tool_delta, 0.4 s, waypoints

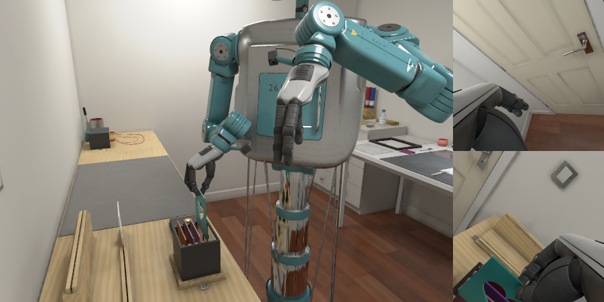R -82 376 875, -8 100 -2, -94 -8 -33, 0, tips 15 41 124, 21 53 125, 4 54 125. L 108 146 528, 0 100 0, 42 0 91, 96, tips 15 12 123, 21 -106 124, 4 -106 125. Base. Camera 635, 0 28 96, 100 1 0

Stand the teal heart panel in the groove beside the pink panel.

R500499510501501500500t502512496i499492497m500496498 L500500501 B500500500
